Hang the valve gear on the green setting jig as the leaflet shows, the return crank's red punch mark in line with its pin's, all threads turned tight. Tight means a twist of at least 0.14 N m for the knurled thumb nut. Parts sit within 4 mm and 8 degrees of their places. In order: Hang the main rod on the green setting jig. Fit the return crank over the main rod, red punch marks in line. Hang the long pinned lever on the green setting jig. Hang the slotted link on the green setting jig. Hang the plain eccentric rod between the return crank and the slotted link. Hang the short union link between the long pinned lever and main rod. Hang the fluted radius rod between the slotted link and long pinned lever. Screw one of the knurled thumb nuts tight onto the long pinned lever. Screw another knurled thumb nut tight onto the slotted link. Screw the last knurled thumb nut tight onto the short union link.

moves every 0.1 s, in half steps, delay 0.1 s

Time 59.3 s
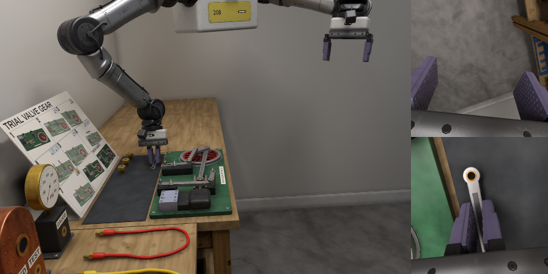C518 R447606526500596474400500500011e406497506 L594528496489599489417497555094e629493576

R514414441
R526438405
R532472380
R536494364
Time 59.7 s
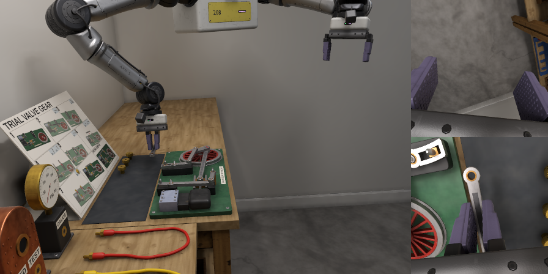C518 R451592512500597474400500500011e402485505 L594528496489599489417497555094e629493576

R533498364
R530498375
R529500394
R521502425e525504477
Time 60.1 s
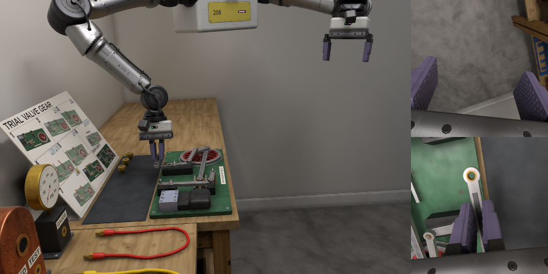C518 R457592486500597474400500500011e406485501 L594528496489599489417497555094e629493576

R512506453
R504506479
R500506494
hold
